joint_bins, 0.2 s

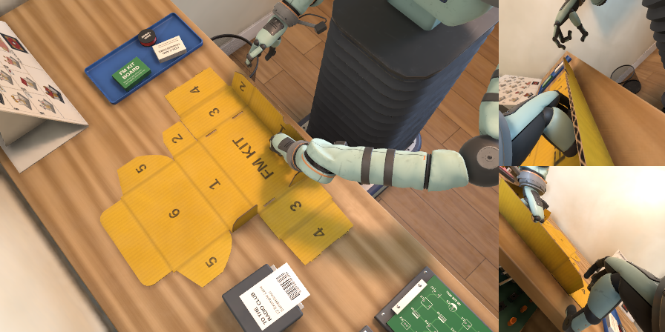R joints 6 36 -42 140 5 -92 80, 374 -152 64, 42 -2 -91, 91 5 42, 35, tips 13 7 94, 13 72 94, 5 37 63. L joints 62 41 -73 83 115 -50 -37, 473 47 -3, 0 -8 -100, -5 100 -8, 0, tips 14 -32 86, 16 -47 88, 5 -37 56. Torso joints 288. Base. Camera 816 345 979, -25 -31 -92, -76 65 -1

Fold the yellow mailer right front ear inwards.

123 133 119 117 102 149 135 111 128 128 128 128 128 128 128 128 128 128 128 128 128 128 128 128 12 128 129 128 128 127 128 128 128 129 128 128 128 128
